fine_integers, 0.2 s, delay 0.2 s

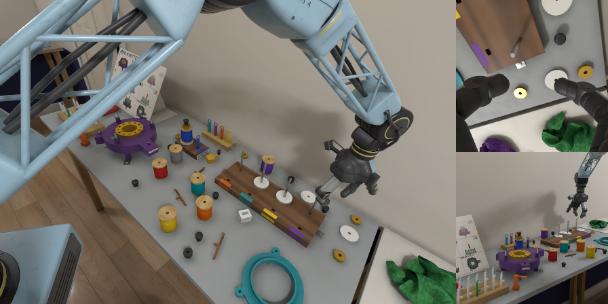R 232 -770 139, 0 1 -100, 21 -98 0, 55, tips 0 -40 163, 30 125 157, 0 38 166, -30 125 157. Base. Camera -113 -321 645, 75 -22 -63, -22 -97 8
23223,-76965,13874,-31189,-3281,-75,5537,0,-4036,16331,3034,12468,15702,0,3831,16568,-3034,12471,15685,0,0,0

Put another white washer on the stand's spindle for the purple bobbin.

18798,-84116,9791,-31365,1804,69,5564,0,-4045,16339,3034,12472,15731,0,3849,16577,-3034,12431,15730,-11,0,1
